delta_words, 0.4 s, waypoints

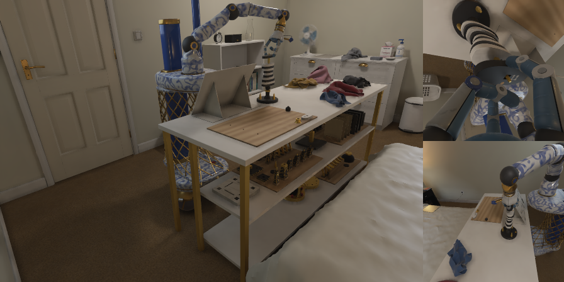R 379 192 1765, -31 91 -28, -70 -42 -58, 45, tips 0 28 103, 28 14 148, -28 15 148. Base. Camera 1249, -2 40 92, 100 5 0

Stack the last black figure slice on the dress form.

R down 3 close 15t500500499i484498496m516498496
